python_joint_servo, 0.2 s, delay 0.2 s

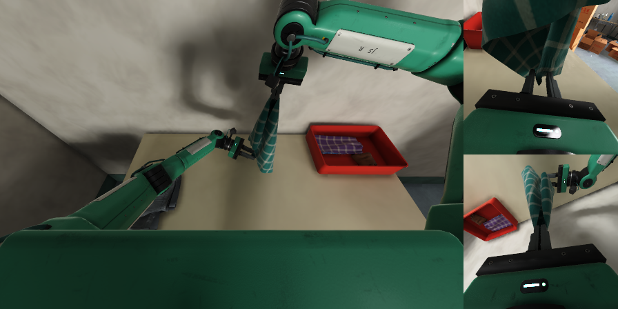R joints 104 36 -87 111 -93 96 -90, 568 -138 523, 29 -8 -95, 27 96 0, 2. L joints 46 5 -61 45 124 -72 -103, 594 -112 154, -33 -91 -24, -94 34 1, 24. Torso joints 836. Base. Head 0 54. Camera 130 -1 817, 58 0 -82, 0 -100 0
right.servo_j([1.821, 0.635, -1.526, 1.941, -1.623, 1.680, -1.576])
right.gripper.move(0.002)
left.servo_j([0.802, 0.095, -1.072, 0.788, 2.172, -1.248, -1.792])
left.gripper.move(0.024)
torso.move(0.836)
base.move(0.000, 0.000, 0.000)
head.move(0.001, 0.951)

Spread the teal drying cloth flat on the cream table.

right.servo_j([1.822, 0.635, -1.526, 1.941, -1.623, 1.680, -1.576])
left.servo_j([0.802, 0.095, -1.072, 0.790, 2.169, -1.246, -1.797])
left.gripper.move(0.010)
head.move(-0.002, 0.952)
